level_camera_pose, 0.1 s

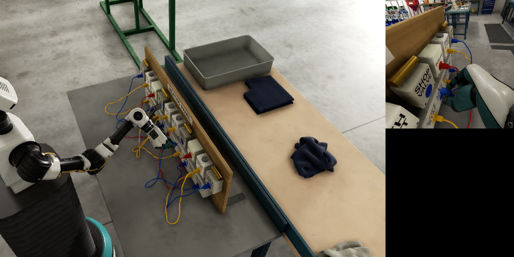R -48 1308 1141, 60 77 23, 37 0 -93, 3, tips 15 35 124, 15 61 125, 7 45 62, -10 43 56, -22 42 50. Base. Camera 1506, 3 72 69, 100 -4 0
R488827535560577523537500407003t500500500i500500500m500500500r500500500l500500500 B500500500

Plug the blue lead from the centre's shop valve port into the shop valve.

R489828536560577523537500407000t501509497i501491498m500500501
